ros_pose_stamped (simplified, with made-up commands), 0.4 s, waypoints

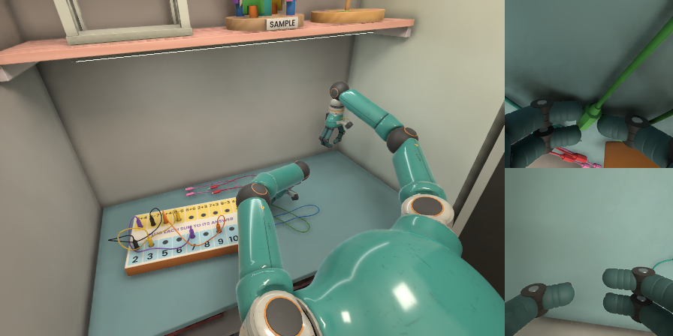R 601 -454 173, 0 1 -100, -3 100 1, 22, tips 0 -20 129, 12 19 131, -12 19 131. L 623 -111 7, 51 31 -80, -62 78 -10, 12, tips 0 15 130, 12 -13 130, -12 -14 131. Base. Camera -77 373 716, 72 -44 -54, -55 -84 -4
right_pose: {position: {x: 0.6007, y: -0.4540, z: 0.1731}, orientation: {x: 0.016, y: -1.000, z: -0.003, w: 0.001}}
right_gripper: {position: 0.0224}
right_thumb: {thumb_x: 0.0000, thumb_y: -0.0205, thumb_z: 0.1294}
right_index: {index_x: 0.0115, index_y: 0.0190, index_z: 0.1307}
right_middle: {middle_x: -0.0115, middle_y: 0.0190, middle_z: 0.1307}
left_pose: {position: {x: 0.6231, y: -0.1110, z: 0.0074}, orientation: {x: -0.330, y: 0.890, z: 0.057, w: 0.309}}
left_gripper: {position: 0.0117}
left_thumb: {thumb_x: 0.0000, thumb_y: 0.0154, thumb_z: 0.1299}
left_index: {index_x: 0.0115, index_y: -0.0134, index_z: 0.1301}
left_middle: {middle_x: -0.0115, middle_y: -0.0135, middle_z: 0.1308}
base: {forward: 0.0000, left: 0.0000, turn_left: 0.000}

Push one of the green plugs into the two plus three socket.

right_pose: {position: {x: 0.6011, y: -0.4541, z: 0.1740}, orientation: {x: 0.016, y: -1.000, z: -0.003, w: 0.001}}
right_gripper: {position: 0.0222}
right_thumb: {thumb_x: 0.0000, thumb_y: -0.0197, thumb_z: 0.1288}
right_index: {index_x: 0.0115, index_y: 0.0192, index_z: 0.1308}
right_middle: {middle_x: -0.0115, middle_y: 0.0192, middle_z: 0.1308}
left_pose: {position: {x: 0.6226, y: -0.1098, z: 0.0044}, orientation: {x: -0.329, y: 0.890, z: 0.059, w: 0.308}}
left_gripper: {position: 0.0054}
left_thumb: {thumb_x: 0.0000, thumb_y: 0.0119, thumb_z: 0.1283}
left_index: {index_x: 0.0115, index_y: -0.0119, index_z: 0.1291}
left_middle: {middle_x: -0.0115, middle_y: -0.0095, middle_z: 0.1288}
base: {forward: 0.0002, left: 0.0003, turn_left: 0.000}
